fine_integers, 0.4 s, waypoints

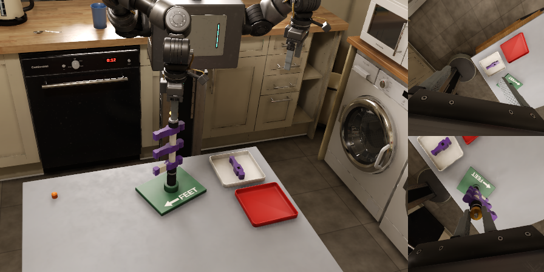R 550 -157 334, 0 0 -100, 98 -19 0, 25. L 402 280 427, 0 0 -100, 78 -63 0, 110. Camera 1638 -355 1050, -78 22 -58, 22 97 7
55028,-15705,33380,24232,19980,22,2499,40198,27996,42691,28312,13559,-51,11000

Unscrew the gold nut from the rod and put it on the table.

54956,-16127,33586,13707,28283,53,0,40125,27873,42772,28320,13557,-30,11000
